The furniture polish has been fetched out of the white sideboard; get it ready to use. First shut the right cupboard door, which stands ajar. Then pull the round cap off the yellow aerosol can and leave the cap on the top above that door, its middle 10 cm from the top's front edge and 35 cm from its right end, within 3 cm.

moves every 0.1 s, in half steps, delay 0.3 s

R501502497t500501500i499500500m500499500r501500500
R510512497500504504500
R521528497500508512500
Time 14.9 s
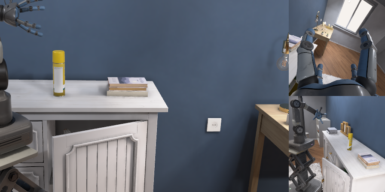C517 R403545618599507515511537408126t500427623i572500623m500572623r428500623e378517554

R532542495500514519500t500503501i496500501m500496501r504500501
R540552492500518523500t500508502i488500503m500488503r512500503
R543562490499520526500t500505501i493500502m500493502r507500502
R546568487501520529500t500513503i481500504m500481504r519500504
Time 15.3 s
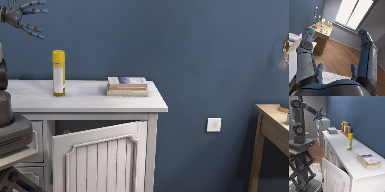C517 R407550618599515508502537407126t500429623i571500624m500571624r429500624e377517555

R545568485504522530500t500501500i497500500m500497500r503500500
R541566482506522529500t500510501i484500501m500484501r516500501
R539566484509522530500t500497498i504500498m500504498r496500498
R536564483509522530500t500510500i487500500m500487500r513500500
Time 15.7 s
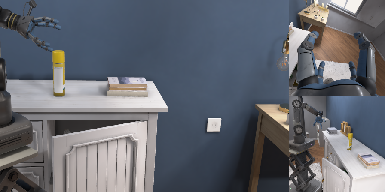C517 R416563615594533495483537409107t500438626i558500627m500558627r442500627e377517557

R534562482510522529500t500493497i513500496m500513496r487500496
R532560483512522528500t500495498i510500497m500510497r490500497
R529558483514522527500t500493498
R527556484515522526500t500499499i504500498m500504498r496500498
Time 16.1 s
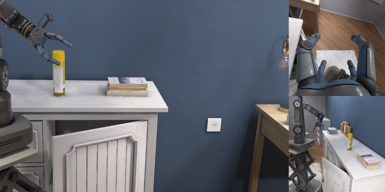C517 R424579611581556481457536417094t500443625i551500626m500551626r449500626e377517561

R527554484517522525500i501500499m500501499r499500499
R527552486517522525500t500502500i498500500m500498500r502500500
R525550487519522524500t500502500i499500500m500499500r501500500
R526548489521522523500t500502500
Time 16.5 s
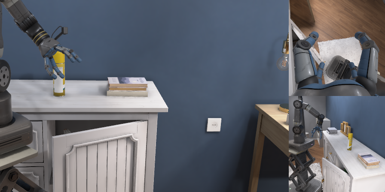C517 R430592608565573476436534431111t500437623i562500623m500562623r438500623e379517564

R526548489522522522500t500505501i494500501m500494501r506500501
R526548489523522519500t500515501i478500501m500478501r522500501
R525550492524522516500t500505501i491500501m500491501r509500501
R525552495525522515500t500519499i471500497m500471497r529500497
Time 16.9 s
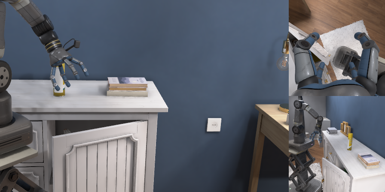C517 R435603606547586479420531448107t500440623i561500623m500561623r439500623e383518566

R526552496527522514500t500496499i506500499m500506499r494500499
R527556495527524514500t500496499
R528562497527522514500
R528568500528522511500t500497499i507500499m500507499r493500499
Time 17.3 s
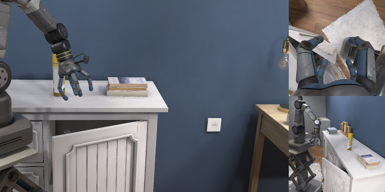C517 R441614605533594490409529469071t500455624i539500624m500539624r461500624e388519569

R525578503528522509500
R525592506529522506500t500501500
R520600509525518503500
R510604513521514504500
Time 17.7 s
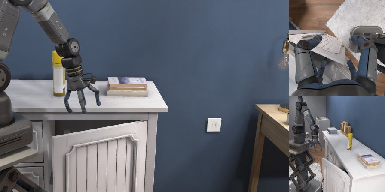C517 R447629606524597505403525491093t500446623i553500623m500553623r447500623e399523574

R502608515515512502500
R496606516510508501500
R487600517507504500500
R483590515
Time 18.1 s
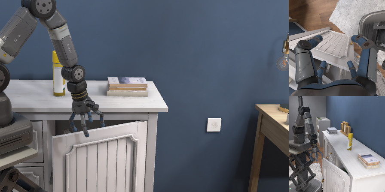C517 R450652609523596517403522507093t500447623i553500623m500553623r447500623e415536583

R484574512
R486558508
R490538506
hold
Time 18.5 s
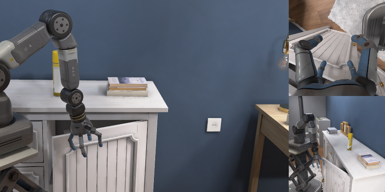C517 R447671612523595520403522510093t500447623i553500623m500553623r447500623e423551593

R499504498
hold
hold
hold
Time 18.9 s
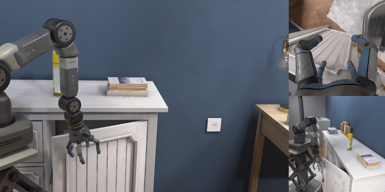C517 R446676613523595520403522510093t500447623i553500623m500553623r447500623e424556596

hold
hold
R501502497
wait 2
R498502501502500499500
R487502510503496498500
R476502522505492497500
R472502526506488494500
R471504529506486494500
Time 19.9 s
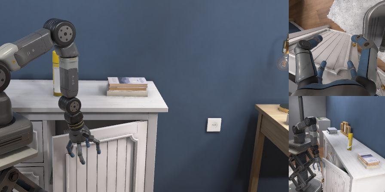C517 R446676614524595521403522509093t500447623i553500623m500553623r447500623e424556596

R469504535507486496500
R468504540507484496500
R467506546508482493500r499500500
R465506551509480492500
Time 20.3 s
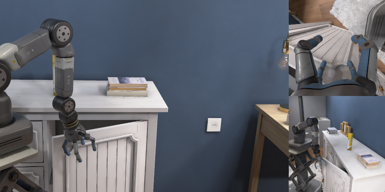C517 R440676621525593526403526501093t500447623i553500623m500553623r447500623e420557601

R469504554509482495500
R474504553509484495500
R477504551509486495500
R479504547507488496500
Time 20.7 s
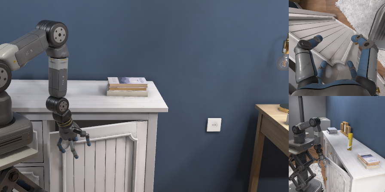C517 R432677632525590535405531490093t500447623i553500623m500553623r447500623e413559608

R484504543508490498500
R488504538506490499500
R490502534505492497500
R493502532505494497500
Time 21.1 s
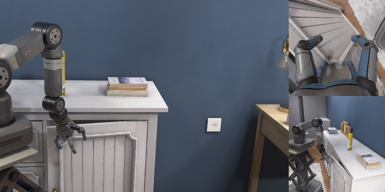C517 R428678644525587542408535482093t500447623i553500623m500553623r447500623e408562612

R493504527503494498500
R495504522504496500500
R495502519504496500500
R496502516503496498500
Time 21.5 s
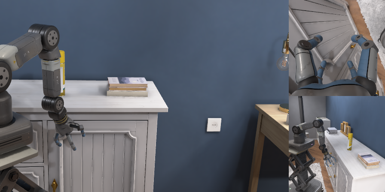C517 R426678652524585547410537478093t500447623i553500623m500553623r447500623e406564614

hold
R500500500
hold
hold
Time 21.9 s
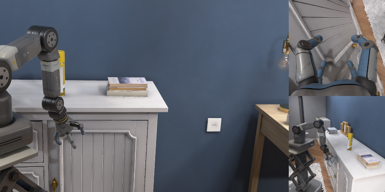C517 R425678656524584550411539477093t500447623i553500623m500553623r447500623e405565615

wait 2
R504488484498502501500
R509472464498506501500r499500500
R512456451498508501500
R514446442497510502500t500499500i501500500m500501500
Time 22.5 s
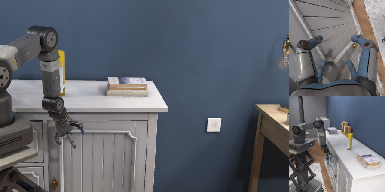C517 R425678656524584549411539477093t500447623i553500623m500553623r447500623e405564614

R512432439497510502500
R507420445495510503500r499500500
R500410469t500499500
R495406499497498502500
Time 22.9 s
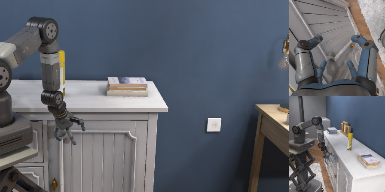C517 R427669646525585547409537481093t500447623i553500623m500553623r447500623e407555609

R489408528498492501500
R483414545498488501500t500499500i501500500m500501500r499500500
R480418556498488501500
R477420558500488500500
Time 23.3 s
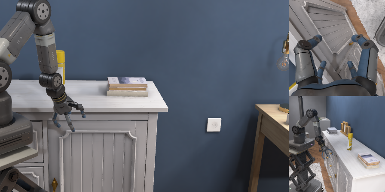C517 R427647640525587543408535483095t500446623i554500623m500554623r446500623e399533594

R471422560500486500500
R468424559500486500500i501500500m500501500r499500500
R466424560500486500500
R465422558500486500500
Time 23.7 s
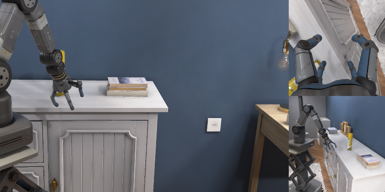C517 R422628653521587545410535474096t500445623i554500623m500554623r446500623e391527588

R464424557501486502500
R463424555501486502500t500499500i501500500m500501500r499500500
R461426556500486500500
R460428557500488500500
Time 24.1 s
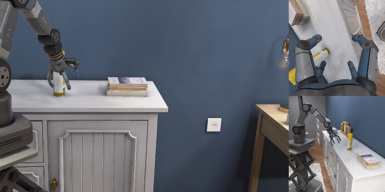C517 R415611667516587546413535464097t500445623i555500623m500555623r445500623e387525586

R462430560501488502500
R464434564501488502500
R467444566498490501500
R475456564498494501500
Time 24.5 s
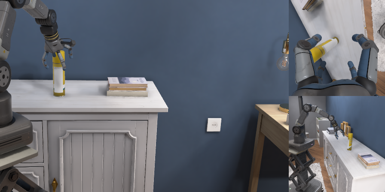C517 R406594680511587547417534456098t500444623i556500623m500556623r445500624e385527590

R487474559500496500500
R497486549
R501494525
hold
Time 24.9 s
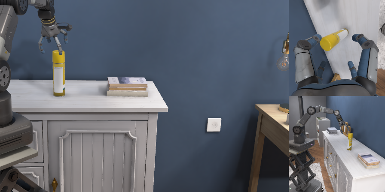C517 R400583695507588546420533450098t500444623i556500623m500556623r445500624e385536603

hold
hold
R501502497
hold
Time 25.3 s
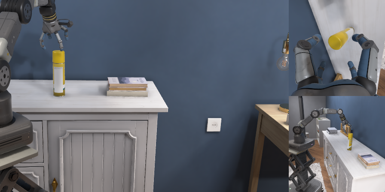C517 R400581700507588546420533449098t500444623i556500623m500556623r444500624e385540606

R500510500t500503500i497500500m500497500r503500500
R501524506t500504500i495500500m500495500r504500500
R503538512t500505500
R505544516t500501500i499500500m500499500r501500500
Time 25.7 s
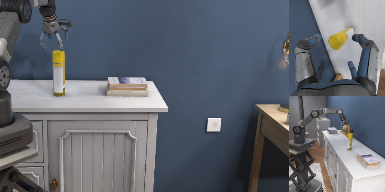C517 R400582700507588547420533449098t500444623i556500623m500556623r445500624e385541607

R505548516t500502500i496500500m500496500r504500500
R504548514500500500500i495500500m500495500
R503548512t500503500r504500500
R502546511t500503500i495500500m500495500r504500500
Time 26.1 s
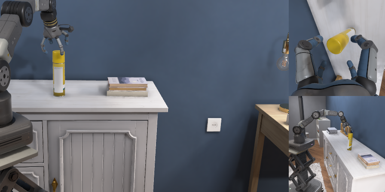C517 R400590704507588546420533449090t500448623i552500623m500552623r448500623e386545610

R501542506t500503500i495500500m500495500r504500500
R502534503t500503500i495500500m500495500r504500500
R501522502t500503500r505500500
Rt500504500
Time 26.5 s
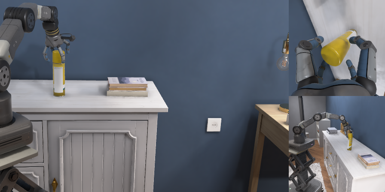C517 R401600707507588546420533449082t500451623i546500623m500546623r452500623e386550614

R500502496t500504500
Ri494500499m500494499r505500499
Rt500504500i495500500m500495500r505500500
Rt500505500i495500500m500495500r505500500
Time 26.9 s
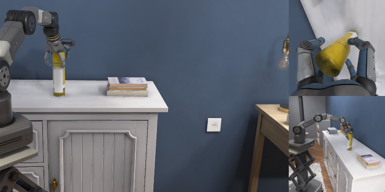C517 R401604708507588546420533449074t500455623i543500623m500543623r457500623e386552614

Rt500505500i495500500m500495500r505500500
Rt500505500i495500500m500495500r505500500
Rt500505500i500500501m500495500r505500500
Rt500505500i501500500m500500501r505500500
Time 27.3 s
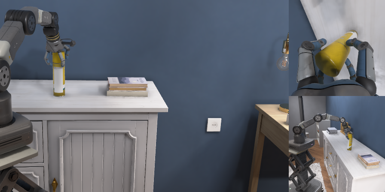C517 R401604708507588546420533449065t500460623i538500623m500538623r462500623e386551614

Rt500501500i498500500m500499500r501500500
Rt500503499i493500498m500495499r504500499
Rm500494498
Ri494500499
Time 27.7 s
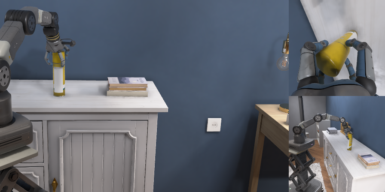C517 R401604708507588546420533449059t500464624i537500624m500536624r465500623e386551614

Ri495500499
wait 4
R500500493
hold
hold
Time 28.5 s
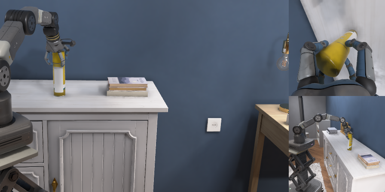C517 R401604708507588546420533449057t500464623i536500623m500535623r465500623e386551614

hold
R500500496
R499500491498498501500
R499498482497498502500
R499498475496500500500
R497500472496500500500
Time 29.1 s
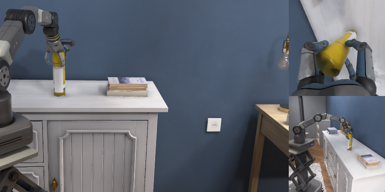C517 R401604708507588546421533449057t500464623i536500623m500535623r465500623e386551614

R495502468494500501500
R497502464493500500500
R497504464493500500500
R496504465494500501500i497500500m500498500
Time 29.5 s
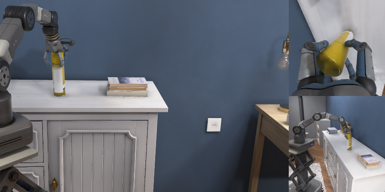C517 R400603703506590543421531447056t500464623i535500623m500533622r466500623e386546611

R495504468494500501500
R498504473494500501500
R499504479
hold
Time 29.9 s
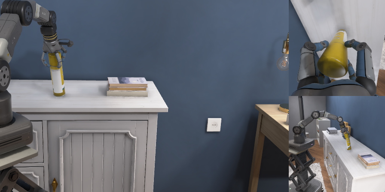C517 R399604696506592539420528446055t500465623i534500623m500533622r466500623e385541607

R500502496498500501500r503500499
hold
hold
Rt500505499i493500498m500493499r508500499
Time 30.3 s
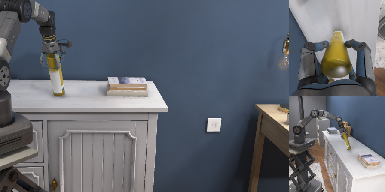C517 R399604693505593537420526445054t500465623i534500623m500533623r466500623e385540606

R501502495499500498500t500517495i476500491m500477492r524500492
R499506491491500501500t500529487i460500478m500462479r540500479
R499510487485500502500t500535481i454500468m500455469r546500468
R500514484483500503500
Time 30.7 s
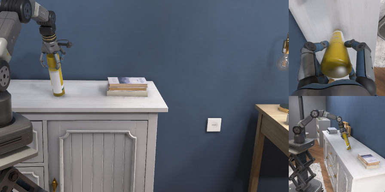C517 R399605693505593536420526445052t500466623i533500623m500531623r468500622e385540606

R499516482483500503500r545500469
R497518483482500501500m500456468r544500471
R498518485480500502500r544500472
R498518485483502503500
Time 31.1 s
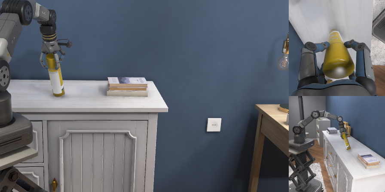C517 R399605691504596528420519443049t500468622i532500622m500530622r469500621e385543608

R501520490488502503500t500532483m500457470
R501520495489500502500
R502520499
hold
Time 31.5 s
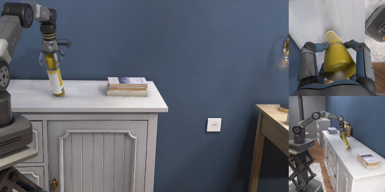C517 R398605688503598520420514442047t500468621i531500621m500529621r470500621e386545610

hold
R489510497498500501500t500530485i458500474m500460475r541500475
R477500497t500525489i465500481m500466482r534500482
R481498500t500519494i473500488m500474489r526500489
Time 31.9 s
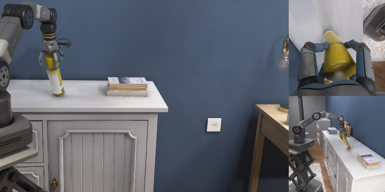C517 R398605688503598518420513442047t500469621i531500621m500529621r470500621e386546611

R495500503496500500500t500512497i481500494m500483494r517500495
R503502510494500501500t500506499i488500497m500489497r509500498
R505502516492500502500t500504499i492500498m500493498r505500499
R503506521497500499500t500502499i497500499m500497499r502500499
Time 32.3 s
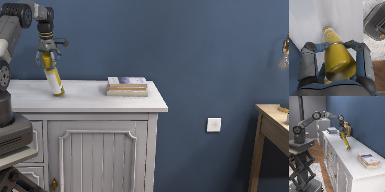C517 R395604689502599517420512442047t500469622i531500622m500529622r472500621e384546611

R504510523503500498500t500500499i500500499m500501500r499500500
R504514526509500499500t500498500i501500500m500501500r498500500
R505516527513500499500t500499500i501500500m500501500
R507518526515502498500r498500501
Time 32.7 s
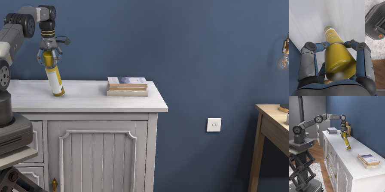C517 R395604693502599515420511441050t500467622i532500622m500531622r471500621e385557617

R507520526512502497500
R506520522512500497500
R504522519511500498500
R504522511510500497500m500498500r502500502
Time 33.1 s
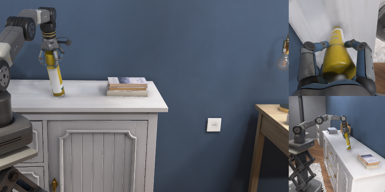C517 R396605700503597526420518443054t500465622i534500622m500533622r468500620e385559618

R505522509508500498500r503500502
Rr505500502
R501518497m500498500r507500501
R500518496496500498500r509500501
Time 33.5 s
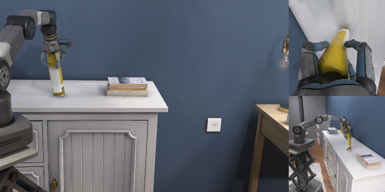C517 R397606704504593535420524445054t500465622i534500622m500533622r464500621e385556617

R501518495t500502499m500497499r510500500
Rr511500500
R503516493r512500499
R505508497
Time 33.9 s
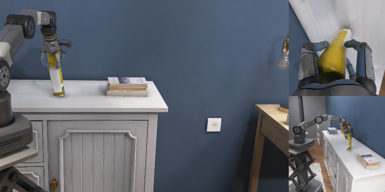C517 R397606705504593536420525446054t500466622i534500622m500533622r464500622e385556617

R507502500r513500499
R511502503499500498500
R515504502502500499500m500497499r510500498
R517506501503500498500t500503500
R517506501503500498500m500496500
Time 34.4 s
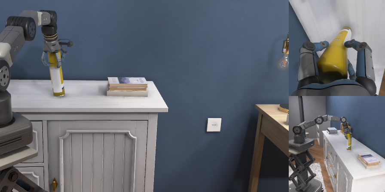C517 R398606706504593535420524445054t500465621i534500622m500533622r468500622e386558618

Rt500502500r506500498
Ri497500499m500496500r505500498
Ri496500499
Rr504500498
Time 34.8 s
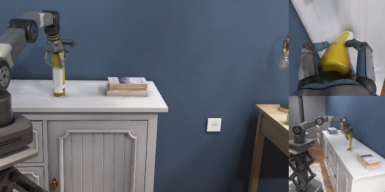C517 R401606707505593538420526446052t500467622i536500622m500533622r472500622e387560618

Rt500495500i501500500m500503500r497500499
Rt500490501i505500501m500507501r491500501
Rt500488501i507500500m500509500r488500501
Rt500494501i507500501m500509501r487500502
Rm500505500r491500501
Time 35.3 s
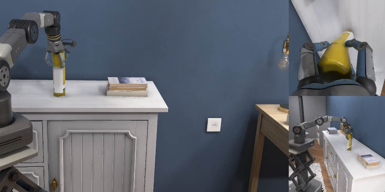C517 R401606707505593537420526446058t500463622i536500622m500535622r470500621e387560618

Rr495500501
R500496496502500499500t500498500i503500500m500504500r496500500
R501482495509500499500r497500500
R501468495515500498500t500497500i503500500r497500500
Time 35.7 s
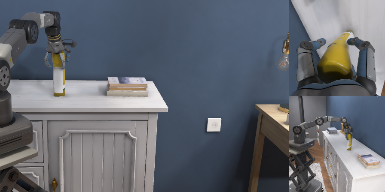C517 R401606707505593537420527446072t500457623i543500623m500542623r457500623e387560618

R502464492517500497500
R500466493515500498500
R501480495509500499500
hold
